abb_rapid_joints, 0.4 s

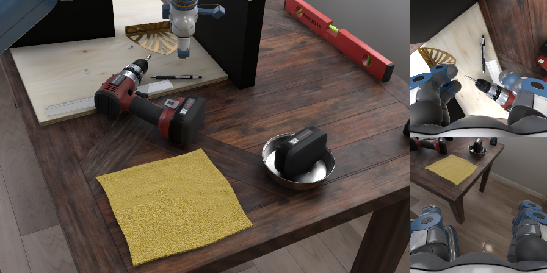R joints 2 21 -4 139 91 40 -77, 393 -34 947, 34 81 -49, 94 -33 10, 115, tips 0 -72 116, 15 70 117, -15 70 117. L joints 40 39 -38 63 2 53 49, 272 750 905, -12 28 -95, 37 -88 -31, 60, tips 0 42 112, 15 -40 114, -15 -40 114. Torso joints 107. Camera 642 -267 1546, -21 72 -66, 95 32 4
T_ROB_R: MoveAbsJ [2.3,20.5,-3.7,139.2,90.8,39.6,-77.0], vmax, fine, tool0;
T_ROB_R: g_MoveTo 114.6;
T_ROB_R: Set_thumb [0.0,-71.6,115.8];
T_ROB_R: Set_index [15.3,70.4,117.4];
T_ROB_R: Set_middle [-15.3,70.4,117.4];
T_ROB_L: MoveAbsJ [39.9,39.2,-37.6,63.0,1.8,52.8,49.0], vmax, fine, tool0;
T_ROB_L: g_MoveTo 59.9;
T_ROB_L: Set_thumb [0.0,42.2,111.6];
T_ROB_L: Set_index [15.3,-40.2,113.5];
T_ROB_L: Set_middle [-15.2,-40.4,113.5];
Set_torso [107.2];

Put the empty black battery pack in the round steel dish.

Stop;
